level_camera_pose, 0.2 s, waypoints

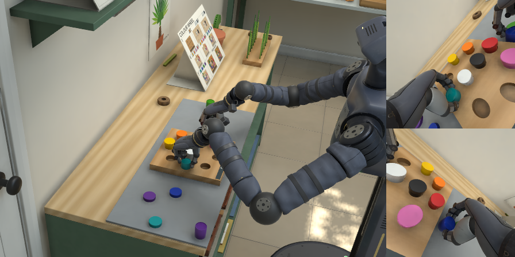R 144 1064 1593, 0 100 0, -96 0 29, 30, tips 15 24 125, 24 69 126, 7 69 126, -10 40 66, -21 40 59. L 47 1054 1365, 0 100 0, 80 0 -60, 32, tips 15 -23 125, 25 -70 126, 6 -71 126, -10 -41 59, -21 -40 54. Base. Camera 1111, 4 55 83, 100 -7 0
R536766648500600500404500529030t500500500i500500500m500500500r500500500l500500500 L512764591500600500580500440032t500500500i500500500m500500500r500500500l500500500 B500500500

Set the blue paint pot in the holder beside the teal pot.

R536766648500600500404500529013t504538484i497482493m499483492r500500497l500500497 L512761591500600500580500440038t500503500i500496500m500496500
